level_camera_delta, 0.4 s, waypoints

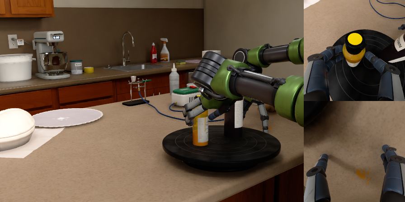R 335 342 1185, -10 99 4, -40 -7 92, 126, tips 0 -75 146, 12 74 147, -12 74 147. L 128 243 944, -29 64 71, 93 3 36, 52, tips 0 35 145, 12 -34 146, -12 -34 147. Camera 372, -1 20 98, 100 4 0

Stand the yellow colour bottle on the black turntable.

R500500500500500500500 L516455458500500500522t500511500i500489500m500489500
